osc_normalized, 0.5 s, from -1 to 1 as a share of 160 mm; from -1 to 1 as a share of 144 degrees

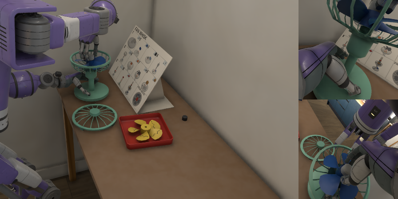R 462 54 203, 0 0 -100, -99 -17 0, 40, tips 15 19 124, 23 74 125, 6 75 126, -10 41 66. L 461 51 41, 51 -71 -50, -86 -48 -19, 96, tips 18 6 123, 21 -106 124, 4 -106 125, -13 -107 121. Base. Camera -382 -994 822, 66 53 -53, 66 -75 7

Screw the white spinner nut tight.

[0.000, 0.000, 0.000, 0.000, 0.000, -0.002, 0.40, -0.006, 0.044, 0.000, 0.000, -0.038, 0.000, 0.000, -0.049, 0.000, 0.000, 0.000, 0.000, 0.000, 0.000, 0.000, 0.000, 0.000, 0.000, -1.00, -0.008, -0.003, -0.001, 0.000, 0.000, 0.000, 0.000, 0.000, 0.000, 0.004, 0.009, 0.001, 0.000, 0.000, 0.000]
